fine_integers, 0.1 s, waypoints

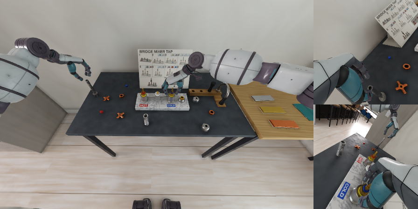R 722 -96 893, 0 -1 -100, 4 100 -1, 45, tips 22 26 153, 33 91 154, 10 91 154. L 784 502 976, 0 0 -100, -93 36 0, 34, tips 21 -31 153, 34 -85 155, 9 -85 154. Base. Head 1 52. Camera 203 1 1408, 62 1 -78, 2 -100 0
72161,-9586,89291,682,31372,-120,4489,2165,2562,15340,3322,9062,15416,950,9119,15442,78446,50214,97637,-17736,25902,38,3405,2141,-3086,15313,3357,-8535,15452,873,-8528,15421,0,0,0,168,9006

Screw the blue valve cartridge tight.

72118,-9572,89181,-5735,30924,-111,4488,2176,2552,15339,3322,9065,15413,951,9123,15438,78420,50256,97504,-17706,25869,-34,3418,2166,-3120,15321,3343,-8472,15454,870,-8473,15439,36,-10,4,166,9007
